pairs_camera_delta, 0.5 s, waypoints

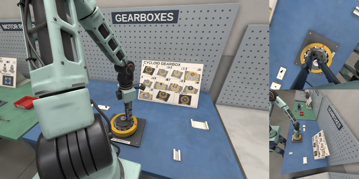R -34 139 679, 3 84 54, 44 47 -76, 17. Base. Camera 584, -3 -84 -54

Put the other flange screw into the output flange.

position x=-33 y=-44 z=+6 rotation rx=+0.0 ry=-3.4 rz=-2.1 grip=+7 | base forward=+0 left=+0 turn_left=+0.0
